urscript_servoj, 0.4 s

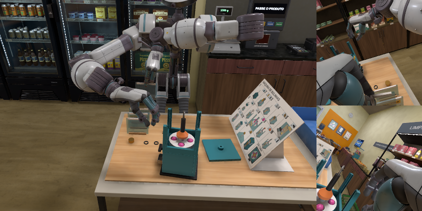R joints 95 45 -60 83 115 -43 -43, 887 -131 280, 28 48 -83, 41 72 56, 20, tips 22 38 153, 34 78 154, 9 79 154. L joints 132 15 -97 130 62 -89 130, 510 -169 262, 5 -24 -97, -99 -14 -2, 0, tips 21 -45 154, 25 -63 154, 8 -56 79. Torso joints 458. Base. Camera 1608 -92 764, -87 -1 -50, -2 100 1
servoj([1.6525, 0.7899, -1.0388, 1.4424, 2.0087, -0.7426, -0.7573]) # right
rq_move(212) # right
set_thumb([0.022, 0.038, 0.153]) # right
set_index([0.034, 0.078, 0.154]) # right
set_middle([0.009, 0.079, 0.154]) # right
servoj([2.3095, 0.2649, -1.6847, 2.2752, 1.0868, -1.5573, 2.2739]) # left
rq_move(255) # left
set_thumb([0.021, -0.045, 0.154]) # left
set_index([0.025, -0.063, 0.154]) # left
set_middle([0.008, -0.056, 0.079]) # left
set_torso([0.458])
set_base([0.000, 0.000, 0.0000])

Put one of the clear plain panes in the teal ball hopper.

servoj([1.6544, 0.7899, -1.0391, 1.4425, 2.0082, -0.7434, -0.7557]) # right
servoj([2.3445, 0.4433, -1.6512, 2.1951, 1.1426, -1.4476, 2.0043]) # left
set_thumb([0.024, -0.062, 0.148]) # left
set_index([0.026, -0.055, 0.151]) # left
set_middle([0.009, -0.056, 0.079]) # left
set_base([0.000, 0.000, 0.0001])
